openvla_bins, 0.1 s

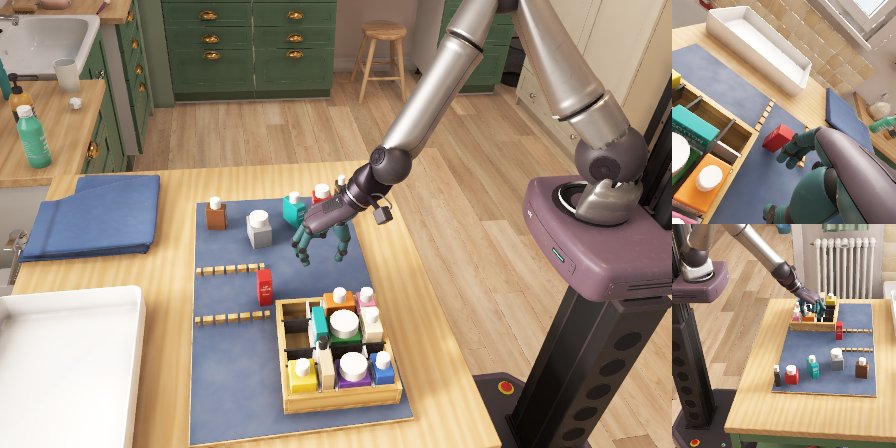R -27 64 1111, -7 77 63, -99 3 -14, 49, tips 15 15 125, 24 79 126, 7 79 126, -10 40 66, -22 39 60. Base. Camera 872, 6 -78 -63

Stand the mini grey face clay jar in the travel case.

121 122 135 127 139 137 132 128 128 128 128 128 128 128 128 128 128 128 128 128 128 128 128 128 128
